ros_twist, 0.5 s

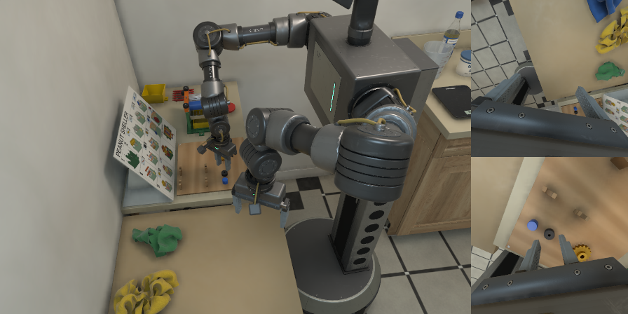R 456 -107 57, 0 0 -100, 66 -75 0, 37. L 401 339 313, 0 0 -100, 84 -54 0, 110. Base. Camera 508 874 1059, -7 -71 -70, -99 16 -6

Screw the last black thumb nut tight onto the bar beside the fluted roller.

right_twist: {linear: {x: 0.000, y: 0.001, z: -0.010}, angular: {x: 0.00, y: 0.01, z: 0.01}}
right_gripper: {position: 0.037}
left_twist: {linear: {x: 0.000, y: 0.000, z: 0.000}, angular: {x: 0.00, y: 0.00, z: 0.00}}
left_gripper: {position: 0.110}
cmd_vel: {linear: {x: 0.000, y: 0.000}, angular: {z: 0.000}}
